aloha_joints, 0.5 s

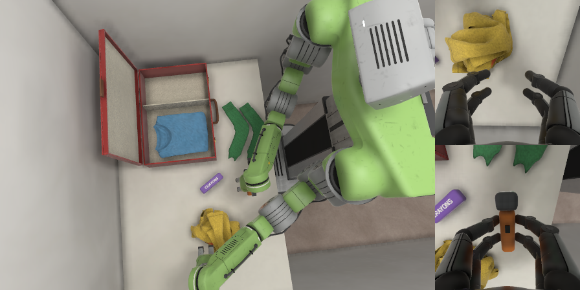R joints -63 -17 70 55 129 137 11, 270 170 84, 0 1 -100, -100 0 0, 20, tips 18 -18 146, 18 18 146, -18 19 146, -18 -18 146. L joints 32 -4 76 41 119 149 -3, 469 438 159, 0 0 -100, 1 100 0, 59, tips 18 37 146, 18 -38 146, -18 -38 146, -18 38 146. Torso joints 739. Base. Camera 401 219 1257, -2 -19 -98, -99 12 -1
[0.554, -0.064, 1.329, 0.711, 2.076, 2.604, -0.057, 0.47, 0.018, 0.037, 0.146, 0.018, -0.038, 0.146, -0.018, -0.038, 0.146, -0.018, 0.038, 0.146, -1.092, -0.293, 1.216, 0.962, 2.244, 2.391, 0.194, 0.16, 0.018, -0.018, 0.146, 0.018, 0.018, 0.146, -0.018, 0.019, 0.146, -0.018, -0.018, 0.146, 0.739, 0.000, 0.000, 0.000]

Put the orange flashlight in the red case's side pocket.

[0.554, -0.064, 1.329, 0.711, 2.076, 2.603, -0.057, 0.47, 0.018, 0.038, 0.146, 0.018, -0.037, 0.147, -0.018, -0.037, 0.147, -0.018, 0.037, 0.147, -0.938, -0.509, 1.461, 0.997, 2.131, 2.529, -0.067, 0.04, 0.018, -0.005, 0.141, 0.018, -0.001, 0.138, -0.018, -0.001, 0.138, -0.018, 0.001, 0.138, 0.739, 0.000, 0.000, 0.000]
